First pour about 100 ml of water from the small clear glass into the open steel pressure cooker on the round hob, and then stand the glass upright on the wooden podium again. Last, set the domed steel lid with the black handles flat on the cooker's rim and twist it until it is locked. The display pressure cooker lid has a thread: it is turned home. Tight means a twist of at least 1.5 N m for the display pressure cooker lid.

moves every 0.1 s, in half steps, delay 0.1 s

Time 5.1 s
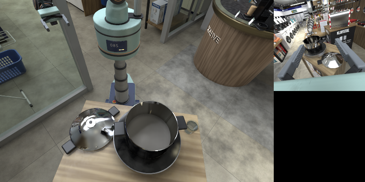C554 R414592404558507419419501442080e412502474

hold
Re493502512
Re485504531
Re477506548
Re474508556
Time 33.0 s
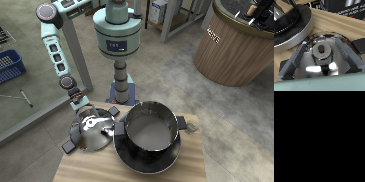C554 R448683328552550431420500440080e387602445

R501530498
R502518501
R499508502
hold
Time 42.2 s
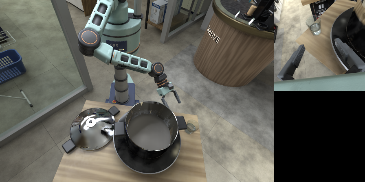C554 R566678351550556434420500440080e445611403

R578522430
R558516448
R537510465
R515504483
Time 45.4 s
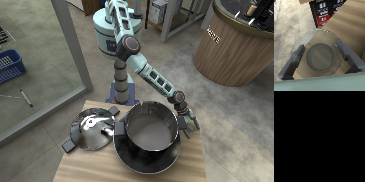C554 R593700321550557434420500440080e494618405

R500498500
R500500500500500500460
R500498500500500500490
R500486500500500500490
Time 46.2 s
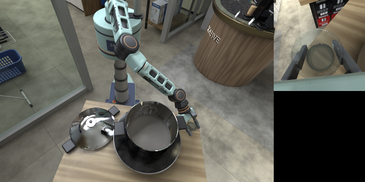C554 R593693321550557434420501440063e491615403

R496374502501502498500
R496370502502502497500
R496370502502502497500
R492374501502502497500
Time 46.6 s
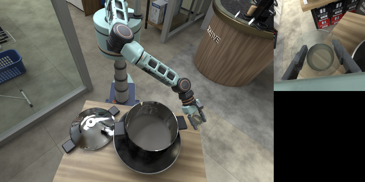C554 R592671321550557434419502441063e485599398

R487380501505504496500
R475394497506506495500
R463408493509506491500
R448426490513508489500
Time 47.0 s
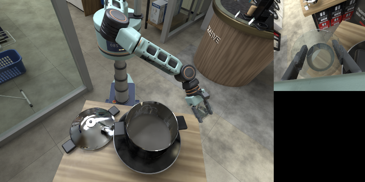C554 R589650321549558435418507444063e479583395

R436438486514510488500
R423454481518512486500
R409470476519514484500e425480505
R397486472521516481500e414490509
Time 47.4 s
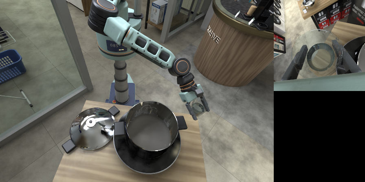C554 R577639318550560437415518450063e468574396

R386496469521516481500e412494512
R381502470524516480500e411494517
R381506470525518479500e421494517
R393514474525520479500e435502515
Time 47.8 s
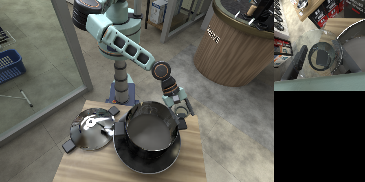C554 R556639312551562441414535463063e452572398

R409524479524520480500e445512514
R438538487524522480500e464528509
R459548492524524480500
R477556498526526482500
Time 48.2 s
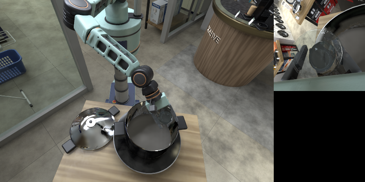C554 R541644309552565444416551482063e441574400

R484560501526526482500
R490558503523526482500
R492552501520526483500
R494542501520526483500
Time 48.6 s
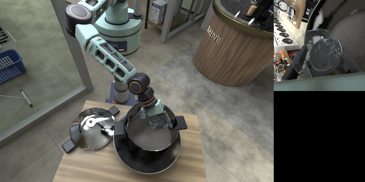C554 R538656308550567446422562504063e440582400

R496532502519524484500
R498520503518522486500
R499516504516520485500
R499512502516520485500e498528503
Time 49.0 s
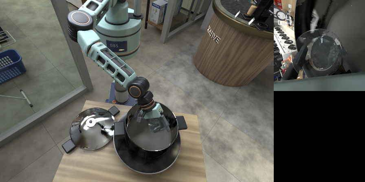C554 R537662308549569446430568523063e441589400

R499512502516520485500
R500512500515520486500
R502510501513520485500
R500510503512518487500
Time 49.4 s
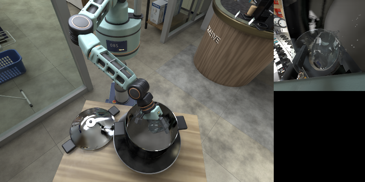C554 R537664308549569447441571539063e441593401

R499506502510514490500
R499504502507510493500
hold
R502500501502502497500
